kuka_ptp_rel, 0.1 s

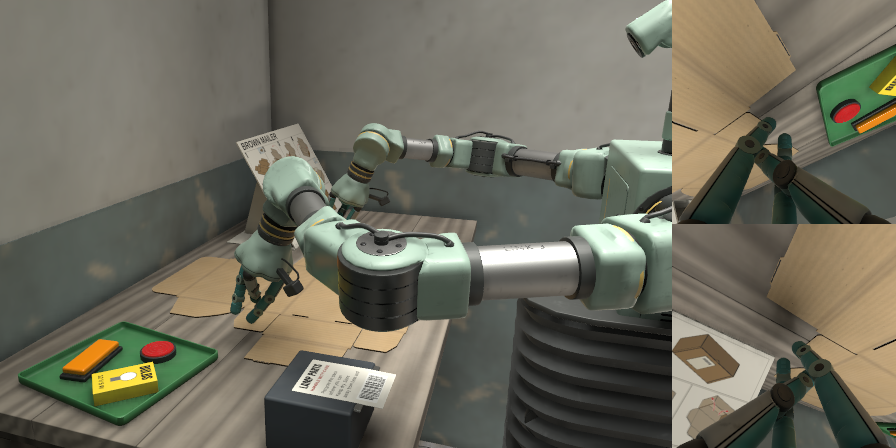R joints 86 45 -78 80 -136 93 97, 664 -325 879, 41 0 -91, -1 100 0, 30, tips 0 34 130, 13 13 155, -15 8 155. L joints 86 27 -78 82 -147 103 106, 665 148 880, 41 0 -91, 9 100 4, 30, tips 0 -34 130, 13 -12 155, -15 -8 156. Torso joints 250. Base. Camera 260 904 1286, 29 -91 -29, -95 -31 0

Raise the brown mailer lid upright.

L: PTP_REL {A1 0.29, A2 0.06, A3 -0.48, A4 0.03, A5 0.45, A6 -0.36, A7 0.32}
